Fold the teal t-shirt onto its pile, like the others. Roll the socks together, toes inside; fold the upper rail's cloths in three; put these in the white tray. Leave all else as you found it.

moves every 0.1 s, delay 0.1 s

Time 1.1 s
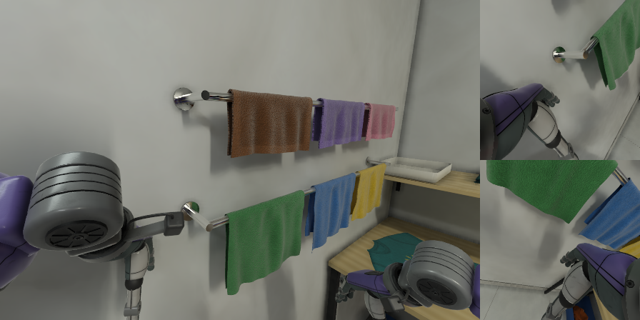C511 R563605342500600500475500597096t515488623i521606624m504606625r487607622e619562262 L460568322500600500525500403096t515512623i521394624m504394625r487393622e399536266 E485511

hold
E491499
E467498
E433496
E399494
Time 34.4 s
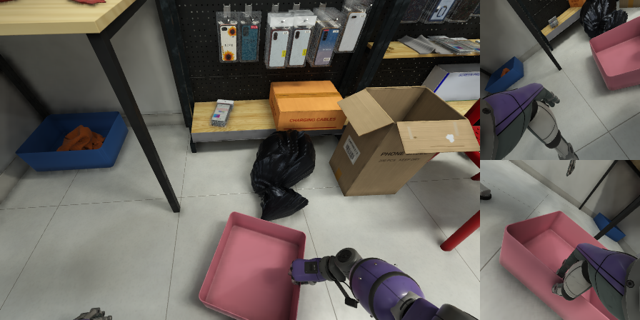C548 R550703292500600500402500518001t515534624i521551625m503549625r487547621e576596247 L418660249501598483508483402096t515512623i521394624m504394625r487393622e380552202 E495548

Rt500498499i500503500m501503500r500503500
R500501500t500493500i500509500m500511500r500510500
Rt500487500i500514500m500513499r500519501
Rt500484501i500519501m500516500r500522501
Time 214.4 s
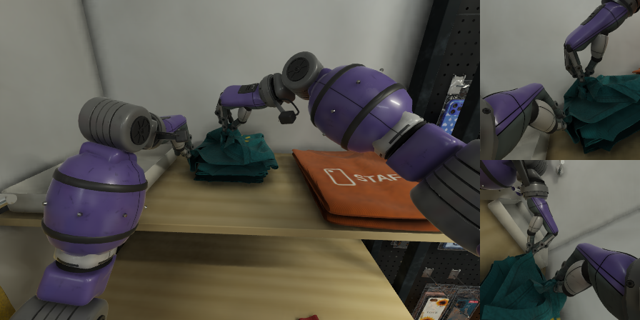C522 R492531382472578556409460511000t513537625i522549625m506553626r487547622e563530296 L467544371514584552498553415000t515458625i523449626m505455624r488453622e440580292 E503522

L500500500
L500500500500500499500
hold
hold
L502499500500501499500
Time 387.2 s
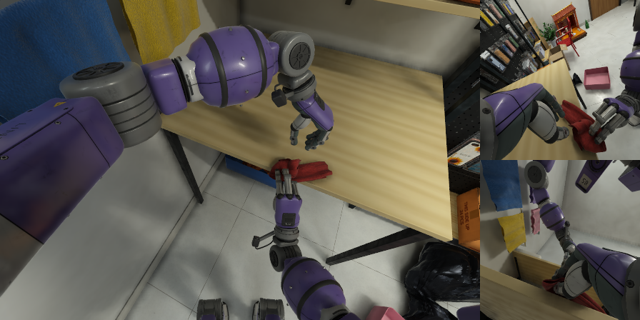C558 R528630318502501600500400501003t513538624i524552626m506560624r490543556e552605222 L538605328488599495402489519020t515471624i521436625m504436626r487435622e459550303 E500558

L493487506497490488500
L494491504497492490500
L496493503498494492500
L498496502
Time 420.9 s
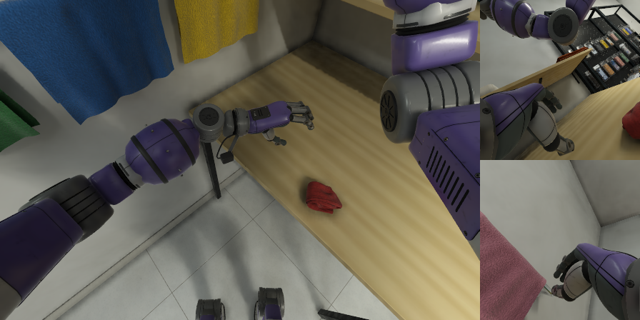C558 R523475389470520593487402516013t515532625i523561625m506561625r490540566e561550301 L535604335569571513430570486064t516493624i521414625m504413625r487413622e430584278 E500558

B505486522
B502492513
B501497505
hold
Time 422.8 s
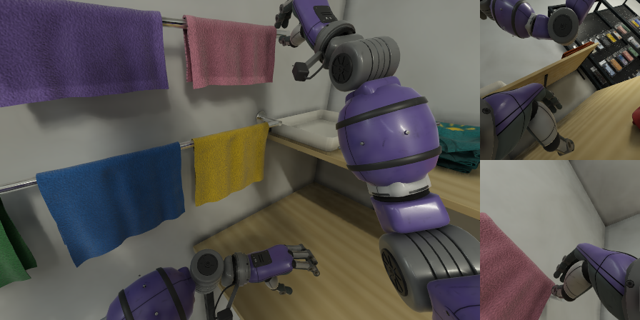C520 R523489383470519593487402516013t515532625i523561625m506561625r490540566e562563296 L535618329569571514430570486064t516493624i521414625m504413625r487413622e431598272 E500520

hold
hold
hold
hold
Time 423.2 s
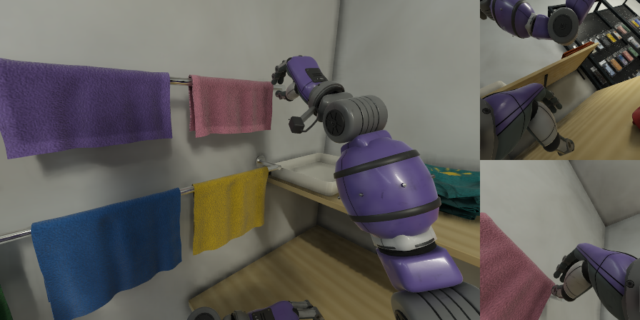C515 R523491383470520593487402516013t515532625i523561625m506561625r490540566e562566296 L535620329569571514430570486064t516493624i521414625m504413625r487413622e431600272 E500515

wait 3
L501498499500501501500
L503495498499503503500
L504492496499505504500e501492510
L505491495498506506500e502490511
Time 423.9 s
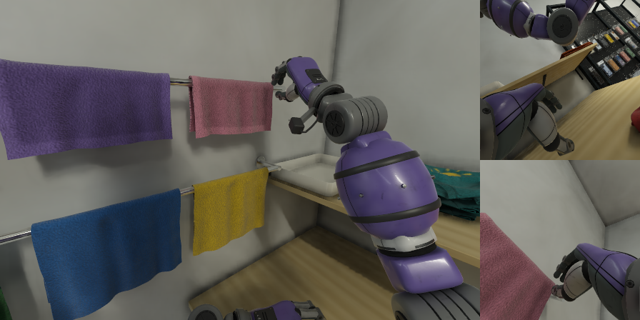C515 R523491383470519593487402516013t515532625i523561625m506561625r490540566e562566296 L535619328568573511428568487064t516493624i521414625m504413625r487413622e430599273 E500515

L505490494498507509500e503486515
L504488495498507512500e502480519
L501489496497506515500e502477521
L498488498497504518500e502472522
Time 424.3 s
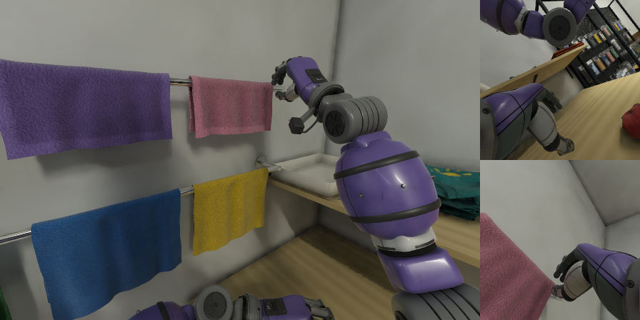C515 R523491383470519593487402516013t515532625i523561625m506561625r490540566e562566296 L537615326557582503418557493064t516493624i521414625m504413625r487413622e431593279 E500515

L495488501498501521500e503469523
L490487507499497524500
L485486513500492526500
L481482520503486526500
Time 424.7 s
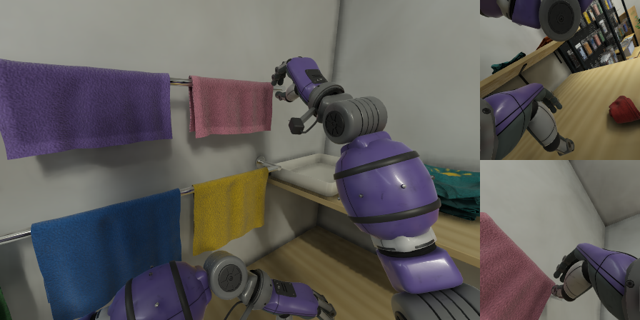C515 R523491383470520593487402516013t515532625i523561625m506561625r490540566e562566296 L532610327529596501405529491064t516493624i521414625m504413625r487413622e432580289 E500515

L477477526506480525500
L473469532510474523500e503452515
L470461537514469519500e502448513
L469451540519466514500e502446510
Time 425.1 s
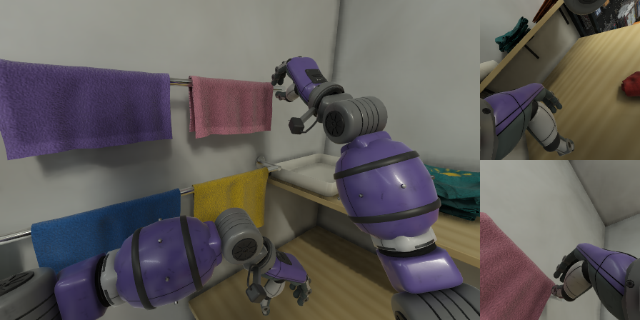C515 R523491383470519593487402516013t515532625i523561625m506561625r490540566e562566296 L519597342488598517410497456064t516493624i521414625m504413625r487413622e434556298 E500515

L470443539523464509500e504448506
L471431538528464503500e505448502
L472423533531465497500e504449498
L474417527534468492500e501450494
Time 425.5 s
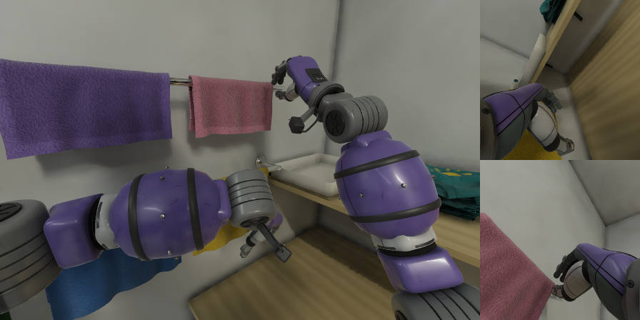C515 R523491383470519593487402516013t515532625i523561625m506561625r490540566e562565296 L507574357469588537438511422064t516493624i521414625m504413625r487413622e434540299 E500515

L476413520537472488500e503453492
L480412511538477485500e502456490
L483416503537482484500e502461488
L486419496536487483500e503464487
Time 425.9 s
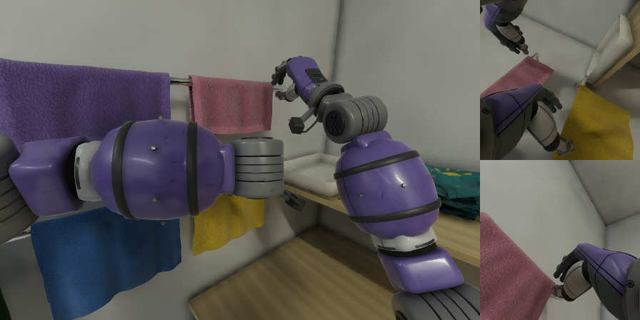C515 R523491383470519593487402516013t515532625i523561625m506561625r490540566e562566296 L497536365464567565477561425064t516493624i521414625m504413625r487413622e435520296 E500515

L489428490533491484500e502469487
L491434486531494485500e501473487
L493444485527497487500e502477488
L495455486522499490500e501482490
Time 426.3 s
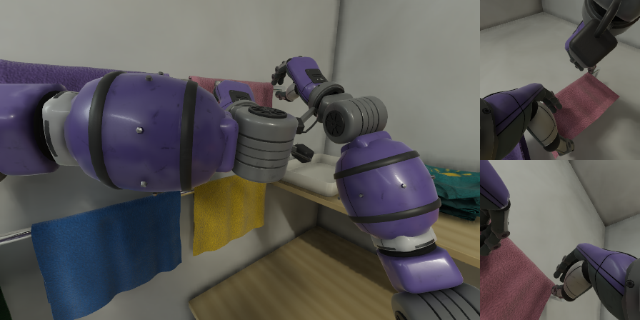C515 R523491383470519593487402516013t515532625i523561625m506561625r490540566e562565296 L493506361467538586502592460064t516493624i521414625m504413625r487413622e436507290 E500515

L497464487518500492500e501485491
L498476490512500494500e501490494
L499488494507500497500e500496497
L499495497503500499500e500497498
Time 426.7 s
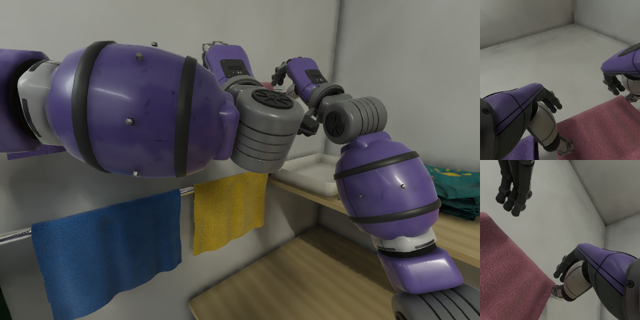C515 R523491383470520593487402516013t515532625i523561625m506561625r490540566e562566296 L492491356471521593513598482064t516493624i521414625m504413625r487413622e436501287 E500515

L500500500
hold
hold
hold
hold
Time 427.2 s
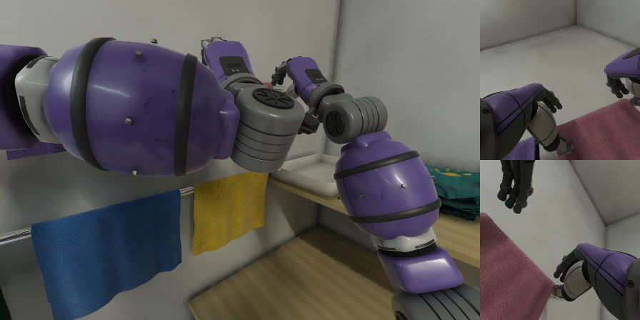C515 R523491383470519593487402516013t515532625i523561625m506561625r490540566e562566296 L492491356471520594513598484064t516493624i521414625m504413625r487413622e436500286 E500515

Li500499500
Lt499504501i500494501m500497501r500507499
Lt499511501i501487501m501490501r501527490
Lt500516499i502487500m502484500r502544466
Lt500514498i502488498m502484499r502537451
Lr502517458
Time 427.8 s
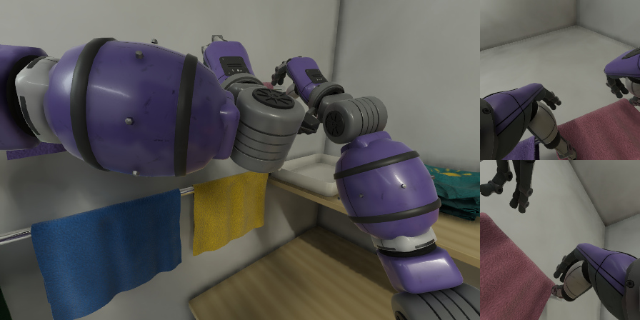C515 R523491383470519593487402516013t515532625i523561625m506561625r490540566e562566296 L492491356471520594513598484091t515506624i523400626m505401626r489452599e436500286 E500515

Lt500504499
hold
Lr500500498
R500502500501500501500t500495500i500506500m500505500 L500502500501500501500t500495501i500508501m500506500
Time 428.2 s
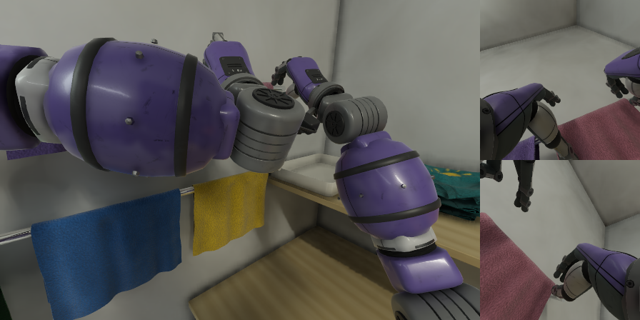C515 R523491383470519593487402516013t515532625i523561625m506561625r490540566e562566296 L492491356471520594513598484096t515512623i524395624m506394625r490460567e436500286 E500515

R500505500503500502500t500489500i500511500m500511500 L500505500503500503500t500489501i500514501m500512500
R501510501506500504500t500486500i500514500m500514500e501515495 L499510500506500505500t500489501i500513500m500513500
R501514501508500506500e499521493 L498515500508500506500t500487500i500511500m500513500
R501518501509500508500e492526491 L498518500510500507500t500488500i500512500m500512500
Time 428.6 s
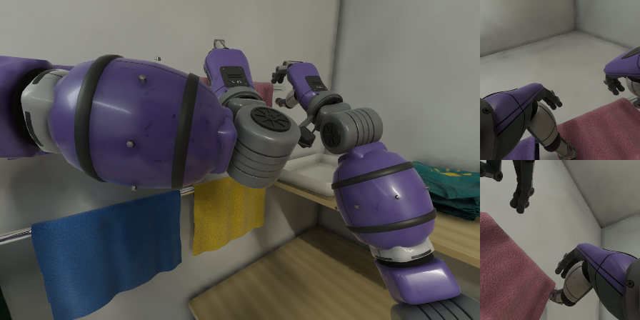C515 R523493383469513594491401511037t515521625i523573625m506573625r490540566e562569295 L491493356470513595508599489078t515501624i523409625m506406625r490460566e436501287 E500515

R501518500510500508500 L499518500510500508500t500488500i500513500m500512500
R501518500511500508500 L499517501510500508500t500488500i500506500m500511500
R501519501510501508500 L499518501510500508500t500495500i500501500m500502500r500500499
R501518501510501508500 L499518501510500508500t500501500i500502500m500501500r500499500e498515508
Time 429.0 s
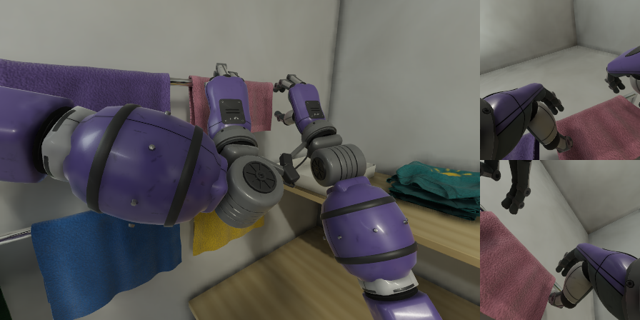C515 R524500383469495595503400496043t515518625i523576625m506576625r490540566e558579292 L491500356470495595497600504050t515486624i523421625m506421625r490460566e436504289 E500515

R500517501510500508500 L498517501510500508500t500497500i500503500m500503500r500500501e496521510
R500516501510500507500 L497516501510500507500t500495500m500504500r500500499e493522509
R500516501510500508500 L498516501510500508500t500499500m500501500r500501500e494521508
R500515502510500508500 L498515502510500508500t500498500i500502500m500501500e494520507
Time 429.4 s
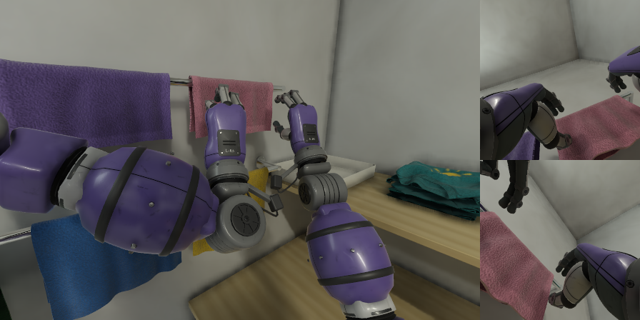C515 R524506383471478593514403482043t515518625i523576625m506576625r490540566e551586288 L490507356471478593486597518045t515483624i523423625m506423625r490460566e435511292 E500515

R499514502510500508500 L497515503510500507500i501500500r500500501e494521507
R498518504510501507500e491501500 L496518504510500507500t500499500i500499500e494524507
R496522506509500507500e494498502 L495521507509500507500i500499500e494526506
R495518507509500507500e496492505 L494519508509500506500e494523504
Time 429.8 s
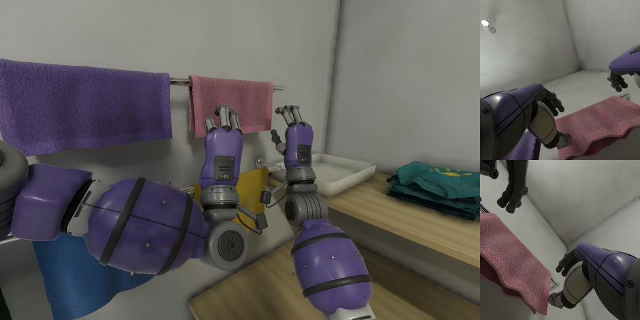C515 R524513384474462589524408468043t515518625i523576625m506576625r490540566e545588287 L489513357474462589475591532044t515483624i524424625m506424625r490460566e433521295 E500515

R495516507507500505500e496491506 L494517507507500505500e495520503
R497509505504500503500e497492505 L496509504504500504500e496512501
Re498496502 L498503502502500502500
L500501500
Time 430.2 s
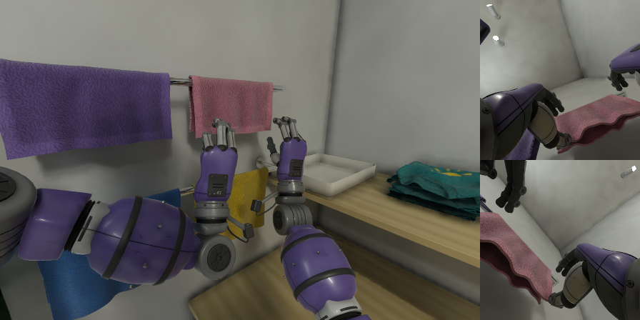C515 R522518387477453585530413461043t515518625i523576625m506576625r490540566e544585289 L487518360477453585469587539044t515483624i524423625m506424625r490460567e431529297 E500515

R500500499500500500500
hold
hold
R500495500498500498500 L500495500497500498500
R500490500495500496500 L501490499494500496500e496500499
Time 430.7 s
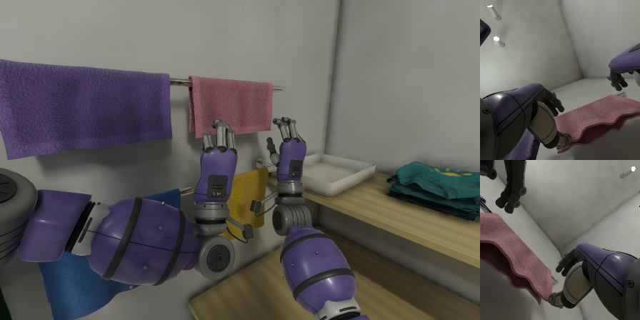C515 R522518387477453585530413461043t515518625i523576625m506576625r490540566e543585289 L487518360477453585469586540044t515483624i524423625m506424625r490460567e431529297 E500515

R501483499491500494500 L501484499491500493500e492502498
R501480499489500492500 L500481499489500491500e491504498
R502477498488500490500 L501477499488500490500e493501498
R502478498487500490500 L501477499488500491500
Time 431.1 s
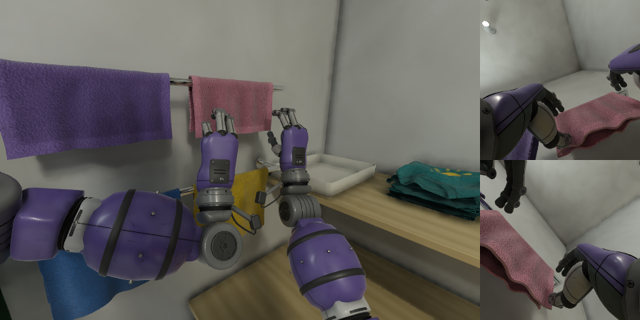C515 R522511387473468591521406473043t515518625i523576625m506576625r490540566e548586288 L487512360473468591479594527044t515483624i524423625m506424625r490460567e427530296 E500515

R501478499487500490500 L501478499488500491500
R500478499488500491500 L500478499488500491500
R499479500488500491500 L500478500488500491500
R499478502488500490500 L500478501488501490500e504487498
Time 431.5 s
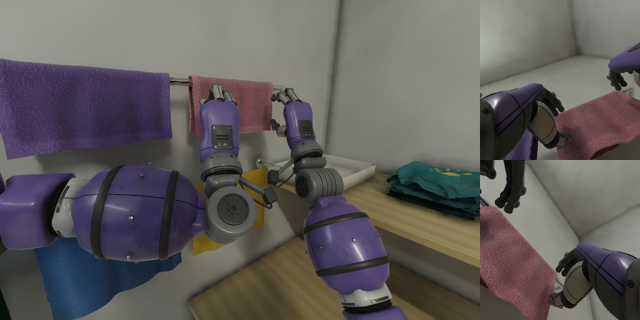C515 R522503386470488595508401490043t515518625i523576625m506576625r490540566e552581291 L487503360470489595492599509044t515483624i524423625m506424625r490460567e427526295 E500515

R497477504487500490500 L498477503488500490500e504487498
R497477505488500491500 L496477505488500491500e502486497
R493480508489500491500 L493480508489500492500
R491480510490500492500 L491480510491500493500
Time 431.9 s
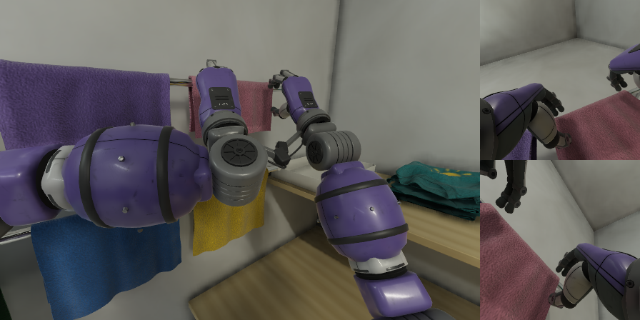C515 R521496388469507595496400506043t515518625i523576625m506576625r490540566e555572295 L486496361470507595504600494044t515483624i524423625m506424625r490460567e429522294 E500515

R491487511493500495500 L492487511493500495500
R492493510496500497500e501480504 L492492511496500497500
R493500509e500490502 L493500509
R496504507e498498500 L494505506
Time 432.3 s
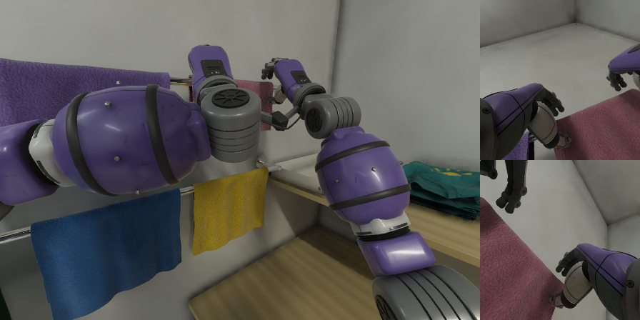C515 R518490392470520594487402516043t515518625i523576625m506576625r490540566e556560299 L483490365471520594512598483044t515483624i524423625m506424625r490460567e429519294 E500515

R497509505e498504499 L497508504
R498506502e499504499 L498505502
R501505499e501505499 L501505500
R502504497e502506498 L502504497
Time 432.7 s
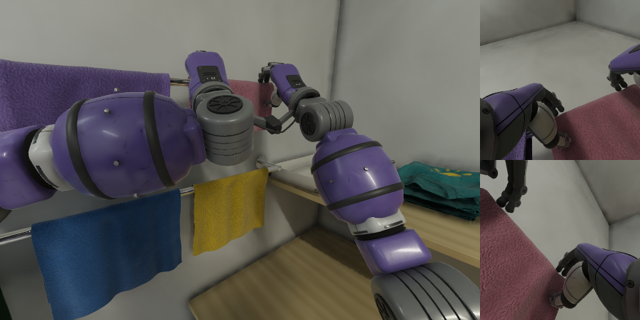C515 R516492394471519594487402516044t515518625i523577625m506576625r490540566e556560299 L482492367471519594512598484044t515483624i524423625m506423625r490460567e428520294 E500515

R503505497i501498500e503506498 L503505496
R503505497e503506498 L503505497
R503506497i500497500e503506498 L503505498
R502506498e503506498 L502505498m500503500
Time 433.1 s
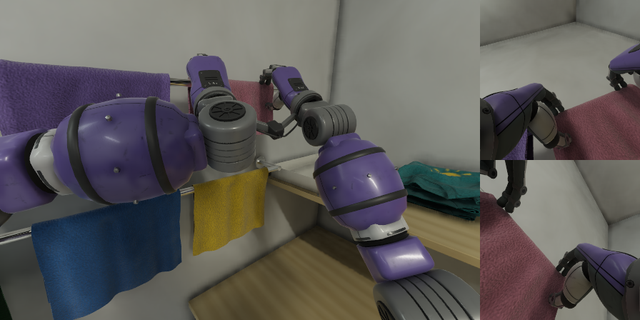C515 R517494392471519594487402516045t515518625i524579625m506576625r490540566e557563298 L483494365471519594512598484045t515483624i524423625m506422625r490460567e428521294 E500515

R501506499e502505498 L501506499
R500506500i500497500e501505499 L501507500
R499504501i500496500e501503499 L500504500
Re500501500
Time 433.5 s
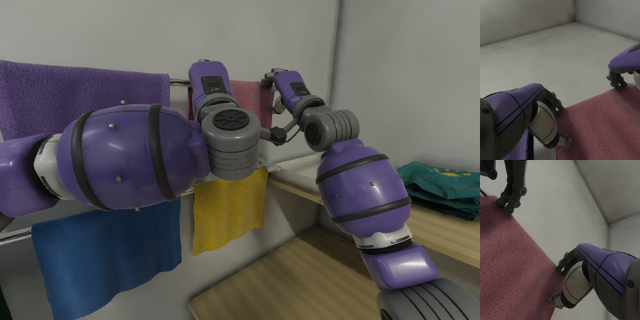C515 R518496391471519594487402516044t515517625i523577625m506576625r490540566e557565297 L483496365471519594512598484044t515483624i524423625m506425625r490460567e428522294 E500515

hold
Ri501501500 Lm500499500
Ri501503500 Lm500498500
hold
